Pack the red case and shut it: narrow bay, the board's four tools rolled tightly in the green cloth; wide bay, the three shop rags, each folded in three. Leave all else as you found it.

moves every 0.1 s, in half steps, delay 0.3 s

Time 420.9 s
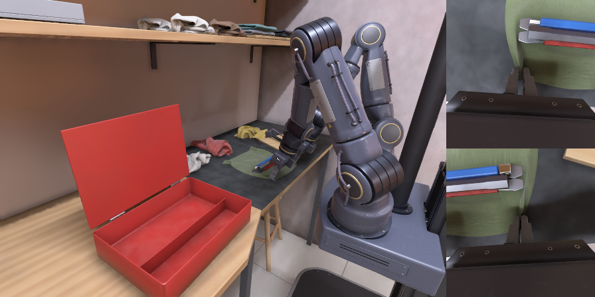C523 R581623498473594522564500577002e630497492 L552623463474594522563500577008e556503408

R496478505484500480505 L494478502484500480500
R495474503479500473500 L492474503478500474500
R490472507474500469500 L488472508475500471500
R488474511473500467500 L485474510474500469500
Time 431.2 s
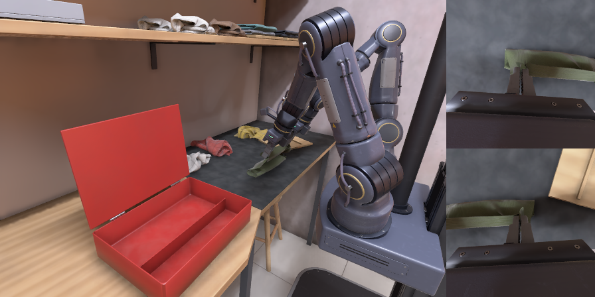C523 R574604506467591527563500577003e648496494 L545605471468591527564500577003e557500397

hold
R512508492 L508506490
R520516484 L518514481
R527518479 L525518476
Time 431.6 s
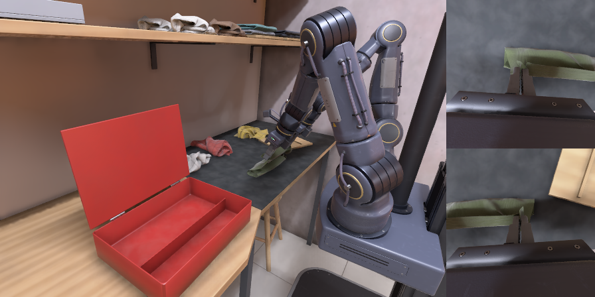C523 R574605505466590528563500577003e648496493 L546605471467590528563500577003e558499397

R527516479 L525516476
R525512480 L523514477
R524510482 L520510479
R520508484 L518506481
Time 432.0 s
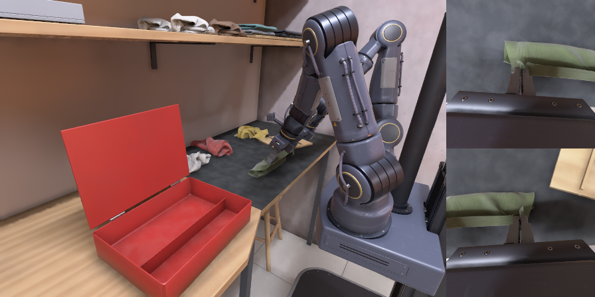C523 R578608502466590528563500577003e648495493 L550608468466590528563500577003e559499398

R518504488 L516504484
R512502492 L508502490
R504498499499500498500 L501500494
R494490506496500493500 L491490504494500494500
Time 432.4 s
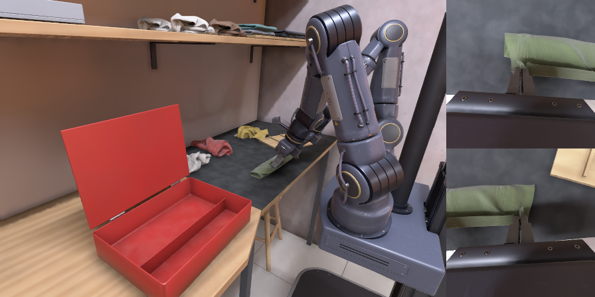C523 R582610499466590528563500577003e648495492 L554610464466590528563500577003e561498398

R486480514491502487500 L482478512489500488500
R477468523488502482500 L473468518486500483500
R468462528483500478500 L467462522482498481500
R462460533482500476500 L460460530481500479500
